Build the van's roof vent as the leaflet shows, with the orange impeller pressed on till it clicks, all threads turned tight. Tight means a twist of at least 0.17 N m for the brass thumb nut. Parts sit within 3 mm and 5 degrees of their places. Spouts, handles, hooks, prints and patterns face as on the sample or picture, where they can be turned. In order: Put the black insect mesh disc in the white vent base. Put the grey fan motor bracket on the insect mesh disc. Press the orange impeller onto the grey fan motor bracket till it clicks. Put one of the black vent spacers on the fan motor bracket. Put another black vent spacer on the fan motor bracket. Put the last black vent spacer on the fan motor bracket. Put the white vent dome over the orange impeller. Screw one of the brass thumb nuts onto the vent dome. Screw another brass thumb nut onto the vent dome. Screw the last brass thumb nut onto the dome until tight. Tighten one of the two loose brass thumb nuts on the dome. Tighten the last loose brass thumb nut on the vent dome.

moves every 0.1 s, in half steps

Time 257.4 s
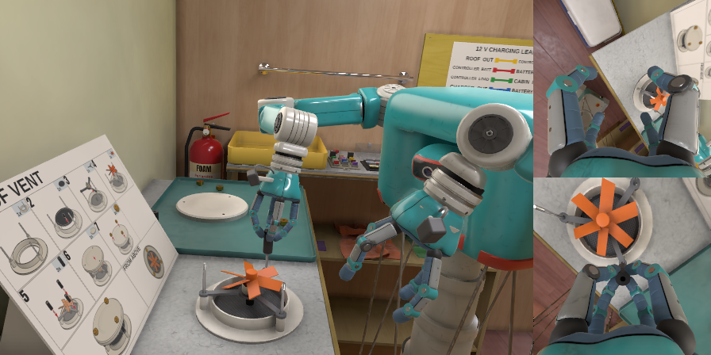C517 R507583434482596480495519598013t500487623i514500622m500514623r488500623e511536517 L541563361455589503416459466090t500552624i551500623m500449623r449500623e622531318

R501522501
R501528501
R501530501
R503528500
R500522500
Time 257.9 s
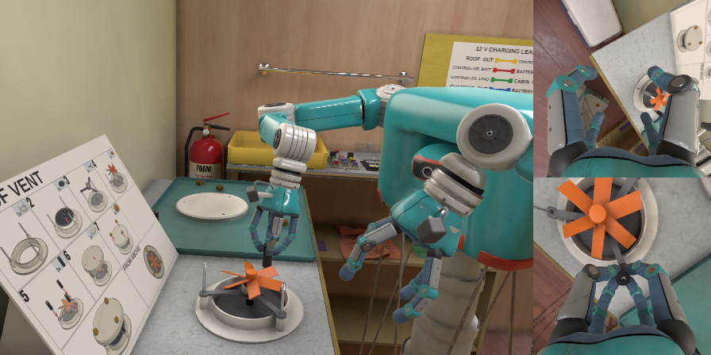C517 R507590434482596480495519598013t500487623i514500622m500514623r488500623e511540517 L541563361455589503416459466090t500552624i551500623m500449623r449500623e622531318

R500514500
hold
hold
hold
R503498500501498501500t500505498i493500497m500492496r508500496
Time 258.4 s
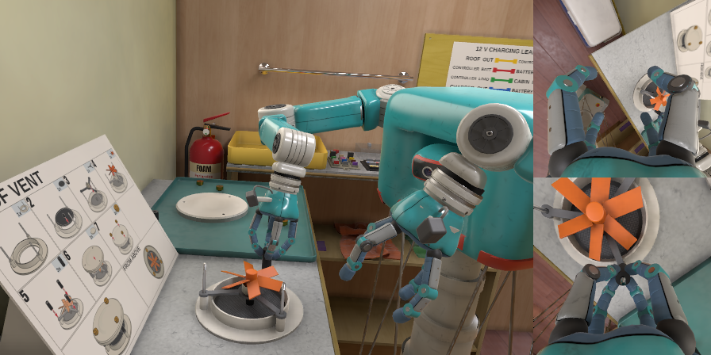C517 R507592434482596480495519598013t500487623i514500622m500514623r488500623e512541517 L541563361455589503416459466090t500552624i551500623m500449623r449500623e622531318

R503498500501496501500t500499500i499500500m500499500r501500500
R501496501500498500500t500498500i501500500m500501500r499500500
R501494501499502499500t500497500i503500500m500502500r497500500
R501484501t500497499i504500499m500503499r497500499
R501468504501502499500t500494500i506500500m500506500r493500500
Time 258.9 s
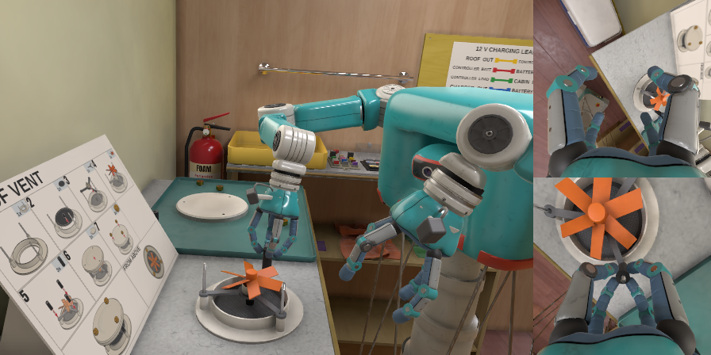C517 R507590434482596480495519598020t500483622i518500622m500517623r484500623e511541517 L541563361455589504416459466090t500552624i551500623m500449623r449500623e622531318

R502450520503502497500r494500500
R503442541506504495500i502500501r495500500
R506454571512512489500i501500501
R506472595516518485500t500499500
R508486612515524486500
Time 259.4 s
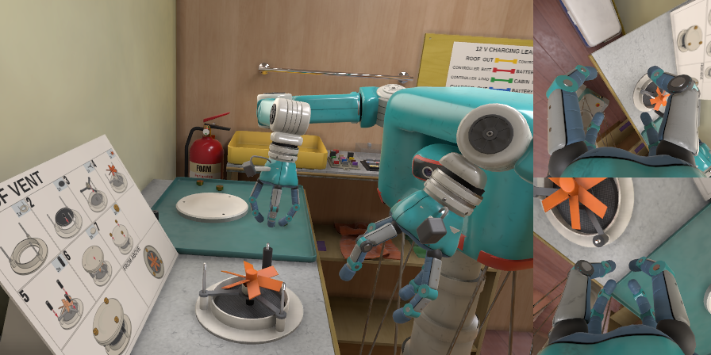C517 R508580451490599491506510599029t500479623i522500623m500522623r478500623e510534526 L541563361455589504416459466090t500552624i551500623m500449623r449500623e622531318

R509496619512528489500
R511502624506532495500
R511506624501532499500
R511510624500532500500
R511514624501530499500
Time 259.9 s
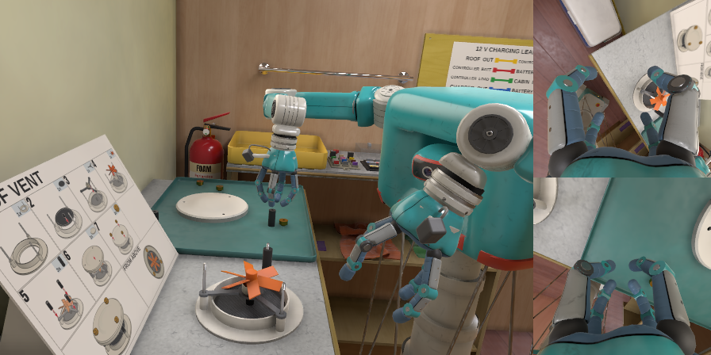C517 R511582485491600496535507593030t500478623i522500623m500522623r478500623e515533556 L541563361455589504416459466090t500552624i551500623m500449623r449500623e622531318

R511518621503530494500
R511520615505526490500
R510518599506520489500
R507516578505512490500
R503510544
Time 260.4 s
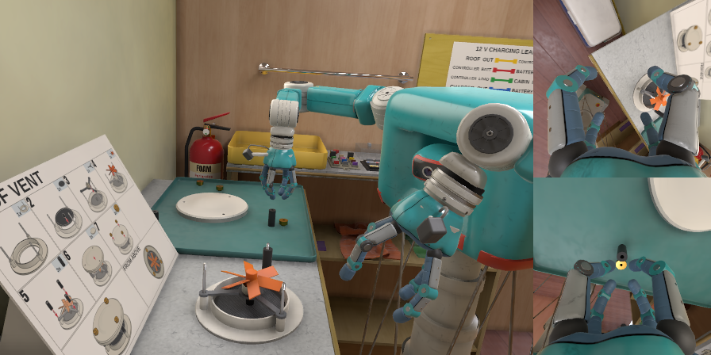C517 R513587511499600500552500585030t500478623i522500623m500522623r478500623e529529580 L541563361455589504416459466090t500552624i551500623m500449623r449500623e622531318

hold
hold
hold
R499504496t500497500i503500500m500503500r497500500
R496514493498498504500
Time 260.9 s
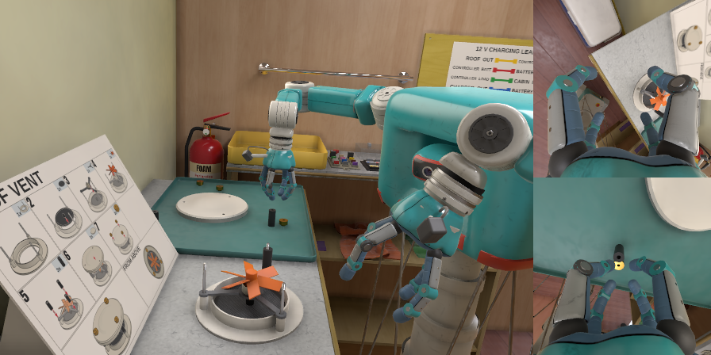C517 R513588511498600500552500586032t500477623i523500623m500523623r477500623e530529581 L541563361455589503416459466090t500552624i551500623m500449623r449500623e622531318

R493526490498498510500
R493536490497498511500
R496538493497498508500
R497534497
R501528499500500503500
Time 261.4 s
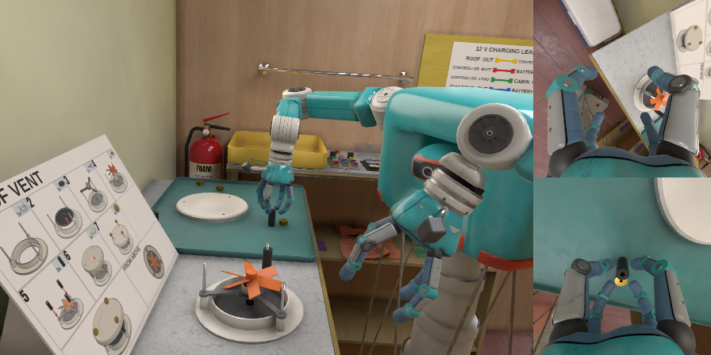C517 R511598509492600499550505586035t500475623i525500623m500525623r475500623e530534580 L541563361455589503416459466090t500552624i551500623m500449623r449500623e622531318

R503520500
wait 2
R500498500
hold
Rt500504500i496500500m500495500r504500500
R501498501500496500500t500505500i495500500m500494500r505500500
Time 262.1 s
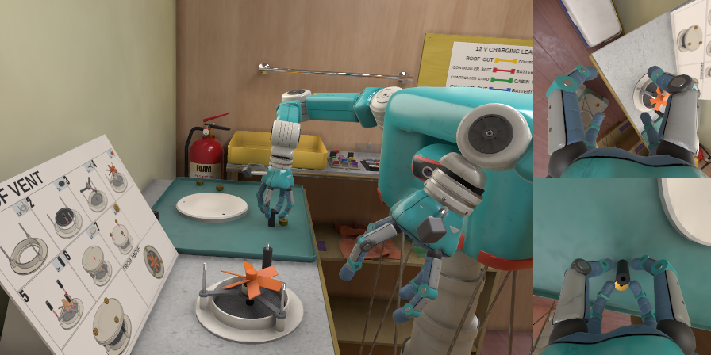C517 R511600509491600499550505586034t500476623i524500623m500524623r476500623e530536580 L541563361455589503416459466090t500552624i551500623m500449623r449500623e622531318

R501498501500494500500i495500500
Rt500505500i495500500m500494500r505500500
Rt500505500i495500500m500494500r505500500
R500498500t500505500i495500500m500494500r505500500
Rt500505500i494500500m500494500r505500500
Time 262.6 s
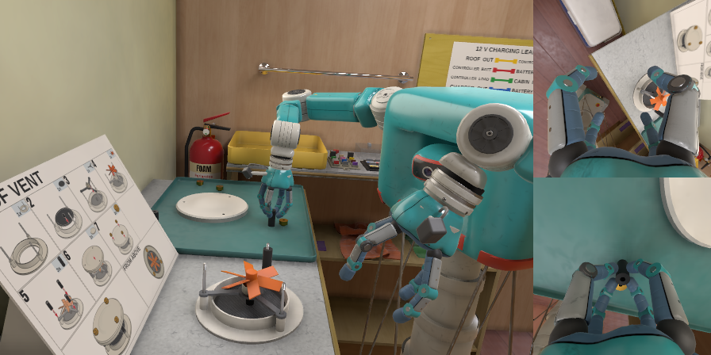C517 R511600509491600499548505588019t500483623i518500623m500516624r483500623e530536580 L541563361455589503416459466090t500552624i551500623m500449623r449500623e622531318

Rt500505500i494500500m500494499r505500500
R501496501t500499500i498500500m500499499r505500500
R501492501t500501499i497500498m500496498r502500499
R500484500t500508496i489500494m500488494r509500495
R499464496t500515493i480500489m500480489r517500490
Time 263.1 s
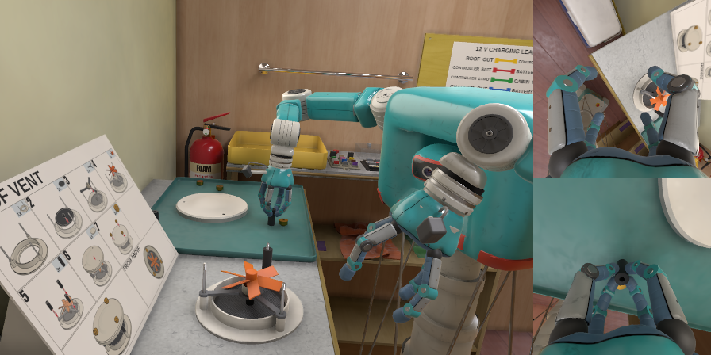C517 R511599509491600499548505588014t500485623i514500623m500513624r487500623e530535580 L541563361455589503416459466090t500552624i551500623m500449623r449500623e622531318

R496446487500498500500t500518490i476500485m500475484r522500485e490472493
R486432467500496500500m500476485r522500486e476474474
R474426445500492500500t500516491i477500486e461480452
R465432424501486499500t500514493i480500489m500479488r518500490
R460438409501482499500t500511494i483500491m500482490r515500492
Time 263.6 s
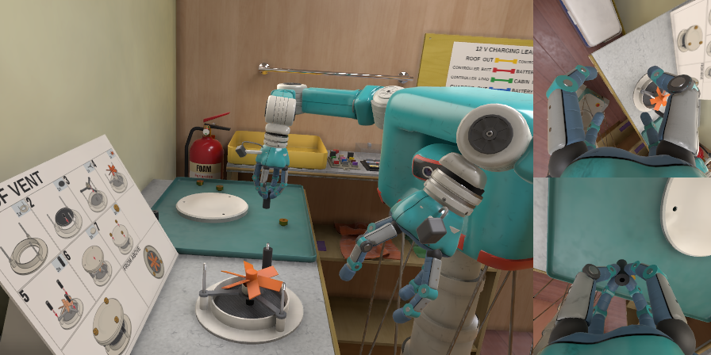C517 R506582498492600498542505591012t500487623i513500623m500512623r488500622e522530570 L541563361455589503416459466090t500552624i551500623m500449623r449500623e622531318

R456450399501480499500
R453460396501480499500t500512494
R452470395501480499500
R452476392500480500500
R452482392500480500500t500514492i481500489m500480489r517500490
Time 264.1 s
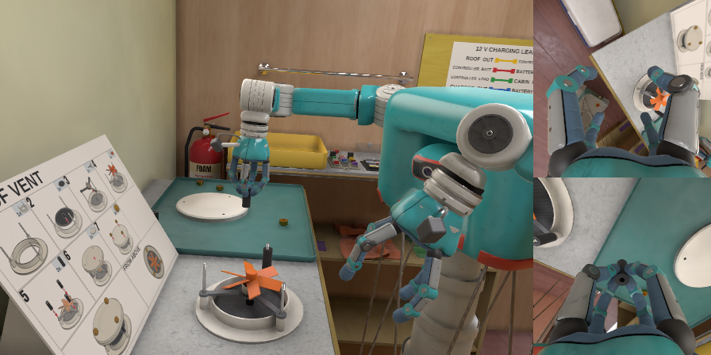C517 R494573473494600499526503596012t500487623i513500623m500512623r487500623e511529541 L541563361455589503416459466090t500552624i551500623m500449623r449500623e622531318

R450488391499480499500t500515491i479500487m500478487r519500488
R450496391499480499500t500516490i477500486m500476485r521500487
R452504395500482500500
R460508409500488500500
R469510428500494500500t500516491
